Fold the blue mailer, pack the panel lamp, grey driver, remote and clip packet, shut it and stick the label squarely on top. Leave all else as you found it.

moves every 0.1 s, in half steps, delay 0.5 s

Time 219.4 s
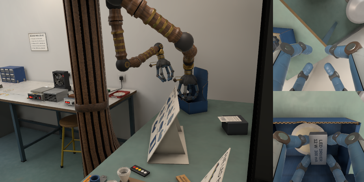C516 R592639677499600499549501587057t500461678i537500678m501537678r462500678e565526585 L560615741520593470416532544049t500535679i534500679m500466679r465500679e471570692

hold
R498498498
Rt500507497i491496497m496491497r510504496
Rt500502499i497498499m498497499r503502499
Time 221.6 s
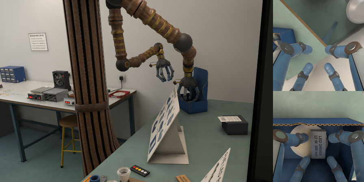C516 R592640677500600500549500587071t500454679i545501678m500545678r454500679e564527585 L560615741520593470416532544049t500535679i534500679m500466679r465500679e471570693

hold
R498498494
R496498494
hold
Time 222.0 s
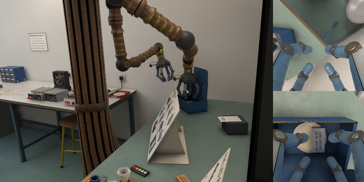C516 R592634677500600500549500587072t500454679i546500678m500546679r454500679e566525583 L560615741520593470416532544049t500535679i534500679m500466679r465500679e471570693

hold
hold
Re494508504
Re482526501
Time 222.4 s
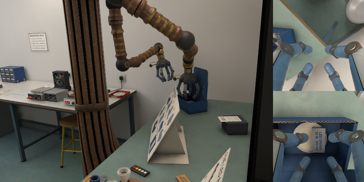C516 R592634677500600500549500587072t500454679i546500678m500546679r454500679e566525583 L560615741520593470416532544049t500535679i534500679m500466679r465500679e471570692

Re470540498
Re464544499
Re464542503
Re463538505
Re463536507
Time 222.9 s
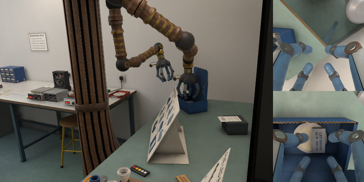C516 R592634676500600500549500587072t500454679i546500678m500546679r454500679e566525583 L560615741520593470416532544049t500535679i534500679m500466679r465500679e471570693

Re463536509
Re463534511
Re465532513
R498498498e465528515
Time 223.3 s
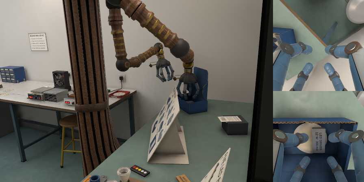C516 R592634676500600500549500587072t500454679i546500678m500546679r454500679e558534582 L560615741520593470416532544049t500535679i534500679m500466679r465500679e471570693

Re465526517
Re466524519
Re466524519 L498498498
Re468520520
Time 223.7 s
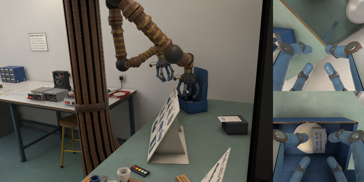C516 R592634676500600500549500587072t500454679i546500678m500546679r454500679e550542583 L560615741520593470416532544049t500535679i534500679m500466679r465500679e471570693

Re470518522
Re470516522
Re472514522
Re474512522
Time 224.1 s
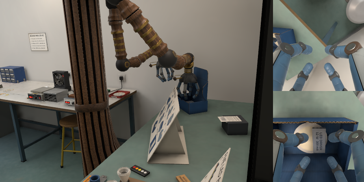C516 R592634676499600500549500587072t500454679i546500678m500546679r454500679e542548586 L560615741520593470416532544049t500535679i534500679m500466679r465500679e471570693

Re476512522
Re476510522
Re478508522
R496488480t500494500i506500500m500506500r494500500e473514506
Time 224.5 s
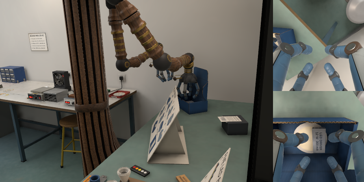C516 R592634676499600500549500587072t500454679i546500678m500546679r454500679e534553589 L560615741520593470416532544049t500535679i534500679m500466679r465500679e471570693

R490470443t500493500i507500500m500507500r493500500
R484454417
R473452408
R455460412
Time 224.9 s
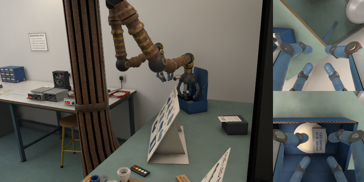C516 R592634676500600500549500587072t500454679i546500678m500546679r454500679e528556593 L560615741520593470416532544049t500535679i534500679m500466679r465500679e471570693

R434470425498502502500
R418478440
R408484449498504500500
R403488452498508500500
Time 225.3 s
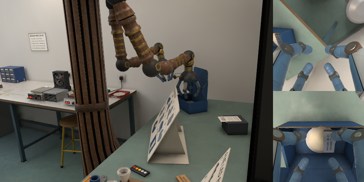C516 R589627664500600501549499587085t500447679i552500679m500552679r448500679e519561589 L560615741520593470416532544049t500535679i534500679m500466679r465500679e471570693

R401490456498510502500
R401490458498510502500
R401492456498508500500
R401494456498510500500
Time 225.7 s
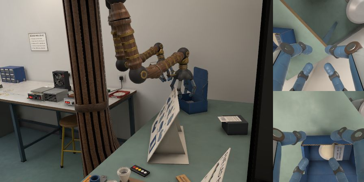C516 R575621648500600501550499587086t500447679i553500679m500553679r447500679e499568582 L560615741520593470416532544049t500535679i534500679m500466679r465500679e471570693

R401492454498512502500
R404492450498512502500
R408492445498512500500
R415492437498514500500
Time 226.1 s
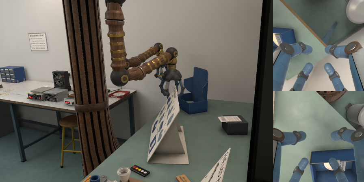C516 R554618639500600501556499583086t500447679i553500679m500553679r447500679e473571581 L560615741520593470416532544049t500535679i534500679m500466679r465500679e471570693

R419492432498516502500e404462469
R425494426500516502500e410458465
R432494419500518500500
R436494415498518500500
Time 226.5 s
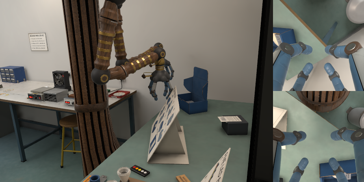C516 R533617628500600501563499578086t500447679i553500679m500553679r447500679e446567579 L560615741520593470416532544049t500535679i534500679m500466679r465500679e471570693

R439494413498520500500
R445496409498520500500
R451498406498520500500
R455502404498520502500
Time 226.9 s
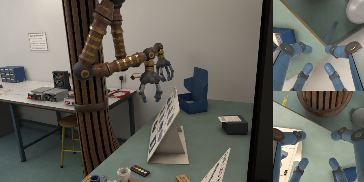C516 R518615615500600501570500571086t500447679i553500679m500553679r447500679e423557574 L560615741520593470416532544049t500535679i534500679m500466679r465500679e471570693

R461504403498520502500
R468502399498518500500
R470504397498518500500
R472506398500518500500
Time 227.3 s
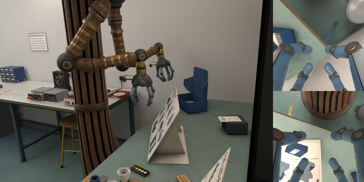C516 R504614593500600501581499558086t500447679i553500679m500553679r447500679e404544571 L560615741520593470416532544049t500535679i534500679m500466679r465500679e471570694

R478506396500518500500e491490513
R480504396498518500500e499498510
R484506396498518500500e504506502
R484508396498518500500
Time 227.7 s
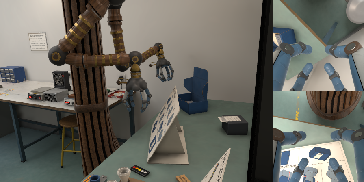C516 R496615572500600500589500546086t500447679i553500679m500553679r447500679e393534571 L560615741520593470416532544049t500535679i534500679m500466679r465500679e471570694

R486508395498516500500
R486508395498516500500
R488508397498516500500
R488510397498516500500
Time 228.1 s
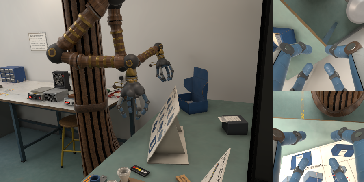C516 R491616549500600501594500533086t500447679i553500679m500553679r447500679e391532573 L560615741520593470416532544049t500535679i534500679m500466679r465500679e471570693

R490512397498516502500
R492514397498516502500e531526460
R496516395498514500500e530522450
R502520398498510500500
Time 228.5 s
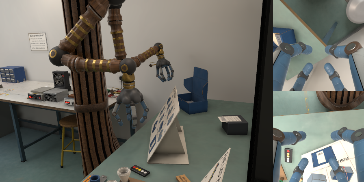C516 R488618526500600501598500521086t500447679i553500679m500553679r447500679e394535571 L560615741520593470416532544049t500535679i534500679m500466679r465500679e471570693

R510526402496508500500
R516534417
R525544442
R529554460
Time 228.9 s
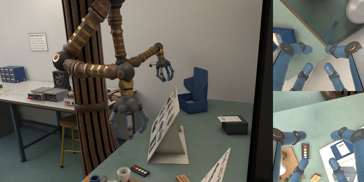C516 R486621503500600501600500509086t500447679i553500679m500553679r447500679e401541564 L560615741520593470416532544049t500535679i534500679m500466679r465500679e471570693

R532558470
R527548482
R515524493
hold
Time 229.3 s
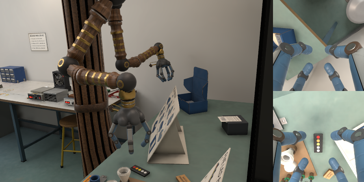C516 R488627483500600501600500504086t500447679i553500679m500553679r447500679e410547553 L560615741520593470416532544049t500535679i534500679m500466679r465500679e471571694

hold
R498498504500500500500
hold
hold
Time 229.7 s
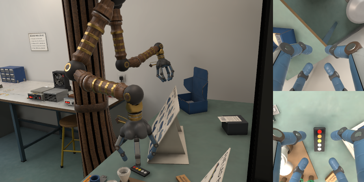C516 R495638477500600501600500504086t500447679i553500679m500553679r447500679e419552548 L560615741520593470416532544049t500535679i534500679m500466679r465500679e471571694

hold
hold
hold
R498500504
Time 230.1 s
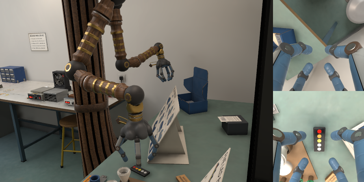C516 R495638478500600500600500504086t500447679i553500679m500553679r447500679e420552548 L560615741520593470416532544049t500535679i534500679m500466679r465500679e471571694

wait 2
R500498500
R500500500t500502500i498500500m500498500r502500500
R502518500t500504500i496500500m500496500r504500500
R504536500t500504500m500496500r504500500
